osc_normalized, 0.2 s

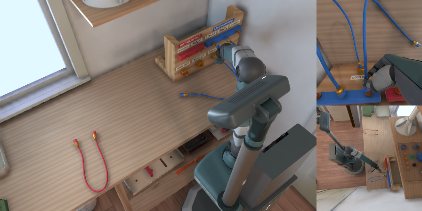R 562 -347 201, 68 -70 -22, 4 34 -94, 0, tips 17 38 123, 16 59 125, 6 45 63. Base. Camera -252 579 1273, 53 -31 -79, -57 -82 -5

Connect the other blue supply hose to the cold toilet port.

[0.045, -0.006, 0.015, -0.037, 0.127, 0.109, 0.99, 0.000, 0.000, 0.000, 0.000, 0.000, 0.000, 0.000, 0.000, 0.000, 0.000, 0.000, 0.000]
